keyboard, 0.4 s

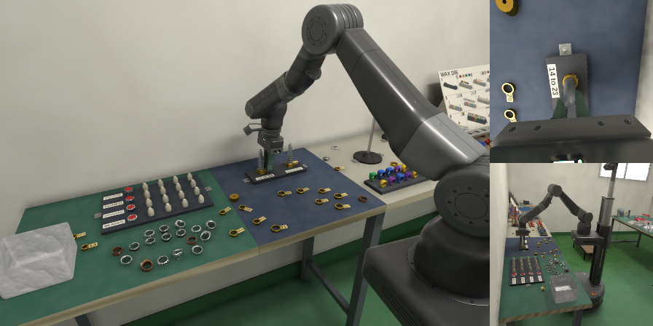R 67 520 959, -8 100 -4, -39 0 92, 13. Base. Camera 1358, -2 47 88, 100 3 0

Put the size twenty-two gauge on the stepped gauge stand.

> z11
